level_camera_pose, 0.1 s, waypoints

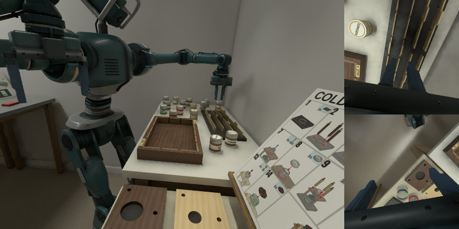R -259 84 362, -1 100 0, 65 0 76, 110. L 282 188 915, 1 100 0, 100 -1 -3, 23. Base. Camera 347, 2 32 95, 100 -5 0
R435521340499600500565500576110 L571547479501600500600499497023 B500500500

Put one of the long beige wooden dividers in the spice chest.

L571554479501600500600499503023
